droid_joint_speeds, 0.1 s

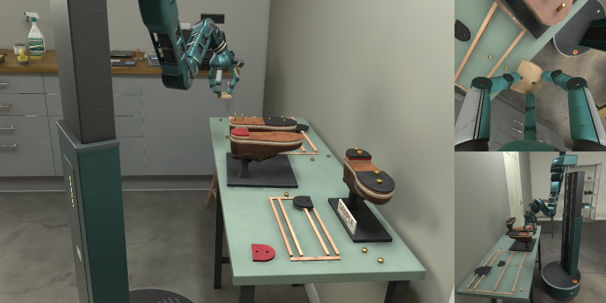R joints -40 23 102 -31 -97 -138, 456 243 243, -1 0 -100, -97 23 1, 44, tips 0 -30 152, 27 16 153, -27 15 152. Torso joints 822. Base. Camera -377 -1114 657, 50 78 -39, 85 -53 3

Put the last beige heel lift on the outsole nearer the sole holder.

[0.00, 0.02, -0.04, 0.00, 0.02, 0.01, 0.80, 0.000, 0.000, 0.000, 0.000, 0.000, 0.000, 0.000, 0.000, 0.000, 0.000, 0.137, -0.002, -0.36]
